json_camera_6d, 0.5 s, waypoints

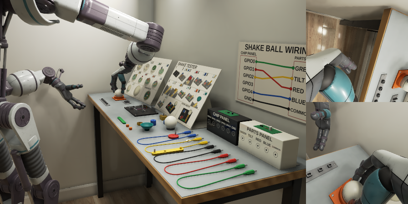R -222 -76 1892, 0 98 22, -73 -15 66, 46, tips 22 24 153, 33 90 155, 9 90 154. L -451 -36 1833, 94 18 -30, 2 -88 -48, 119, tips 22 14 152, 30 -130 154, 6 -130 154. Base. Camera 424, 0 -97 -23
{"right": {"position": [-0.222, -0.076, 1.892], "rotation": [-0.678, 0.161, -0.717, -0.735, -0.153, 0.661], "gripper": 0.046, "thumb": [0.022, 0.024, 0.153], "index": [0.033, 0.090, 0.155], "middle": [0.009, 0.090, 0.154]}, "left": {"position": [-0.451, -0.036, 1.833], "rotation": [0.346, -0.442, 0.828, 0.015, -0.879, -0.476], "gripper": 0.119, "thumb": [0.022, 0.014, 0.152], "index": [0.030, -0.130, 0.154], "middle": [0.006, -0.130, 0.154]}, "base": [0.000, 0.000, 0.000]}

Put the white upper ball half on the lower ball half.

{"right": {"position": [-0.222, -0.074, 1.891], "rotation": [-0.972, 0.051, -0.231, -0.236, -0.229, 0.944], "gripper": 0.031, "thumb": [0.023, 0.035, 0.151], "index": [0.032, 0.083, 0.153], "middle": [0.009, 0.084, 0.153]}, "left": {"position": [-0.451, -0.037, 1.833], "rotation": [0.345, -0.443, 0.828, 0.015, -0.879, -0.477], "gripper": 0.119, "thumb": [0.022, 0.014, 0.152], "index": [0.030, -0.130, 0.154], "middle": [0.006, -0.130, 0.154]}, "base": [0.000, 0.000, 0.000]}
